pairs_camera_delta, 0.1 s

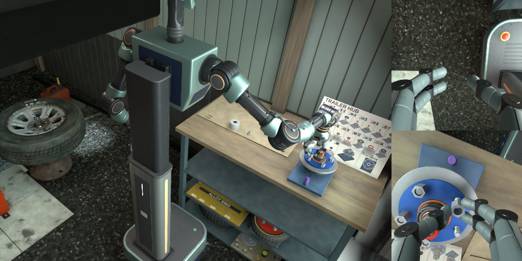R 568 109 1571, -6 78 62, -96 -21 17, 11, tips 0 -15 145, 12 14 146, -12 12 147. L -362 150 1992, -17 74 66, 72 54 -43, 30, tips 0 24 145, 12 -23 147, -12 -23 147. Base. Camera 2028, 6 -78 -62

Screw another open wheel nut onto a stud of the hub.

R: position x=+0 y=+1 z=+2 rotation rx=+0.2 ry=+0.0 rz=+0.0 grip=-11 thumb thumb_x=+0 thumb_y=+5 thumb_z=-2 index index_x=+0 index_y=-4 index_z=-1 middle middle_x=+0 middle_y=-4 middle_z=-1 | L: grip=+1 thumb thumb_x=+0 thumb_y=+0 thumb_z=+0 index index_x=+0 index_y=+0 index_z=+0 middle middle_x=+0 middle_y=+0 middle_z=+0 | base forward=+0 left=+0 turn_left=+0.0
